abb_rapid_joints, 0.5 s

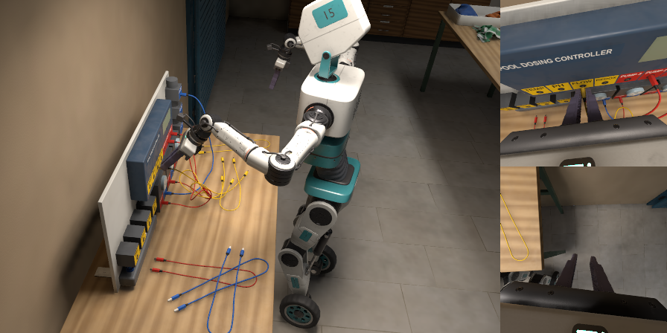R joints 132 90 -127 114 -92 81 -161, 414 -439 191, 25 3 -97, 10 -100 0, 32. L joints 94 88 -86 110 67 -67 43, 522 500 262, 62 18 -76, 28 -96 0, 12. Torso joints 389. Base. Camera -196 1679 1274, 25 -76 -59, -93 -35 6
T_ROB_R: MoveAbsJ [131.8,89.7,-126.5,114.1,-92.2,81.2,-161.1], vmax, fine, tool0;
T_ROB_R: g_MoveTo 32.0;
T_ROB_L: MoveAbsJ [94.4,87.9,-85.9,110.4,67.0,-67.0,42.7], vmax, fine, tool0;
T_ROB_L: g_MoveTo 12.2;
Set_torso [388.8];
Set_base [0.0,0.0,0.0];

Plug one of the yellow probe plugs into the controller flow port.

T_ROB_R: MoveAbsJ [131.6,89.2,-126.7,113.7,-92.1,80.9,-161.1], vmax, fine, tool0;
T_ROB_L: MoveAbsJ [93.3,86.9,-86.2,109.3,63.7,-63.7,44.1], vmax, fine, tool0;
T_ROB_L: g_MoveTo 0.2;
Set_base [-0.1,0.0,0.0];
